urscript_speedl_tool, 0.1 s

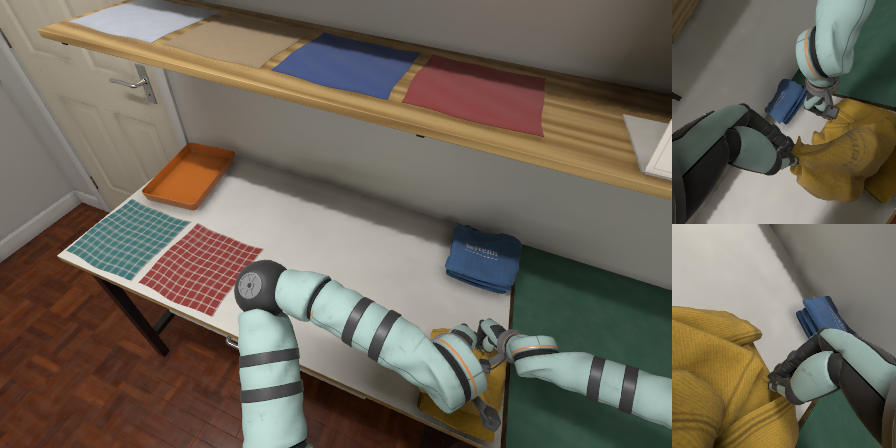R 380 776 337, 0 100 0, 0 0 100, 0, tips 13 32 103, 18 37 104, 3 36 105. L 236 599 239, 4 99 10, -59 10 -80, 0, tips 11 -35 104, 18 -43 106, 4 -39 104. Base. Camera 1641, 4 74 67, 100 -5 0

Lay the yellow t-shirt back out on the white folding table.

speedl(in_tool([-0.004, 0.017, -0.032, 0.00, 0.00, 0.00]), a=5) # right
rq_move(254) # right
set_thumb([0.000, 0.000, 0.000]) # right
set_index([0.000, 0.000, 0.000]) # right
set_middle([0.000, 0.000, 0.000]) # right
speedl(in_tool([0.000, 0.000, 0.000, 0.00, 0.00, 0.00]), a=5) # left
rq_move(255) # left
set_thumb([0.000, 0.000, 0.000]) # left
set_index([0.000, 0.000, 0.000]) # left
set_middle([0.000, 0.000, 0.000]) # left
set_base([0.000, 0.000, 0.00])
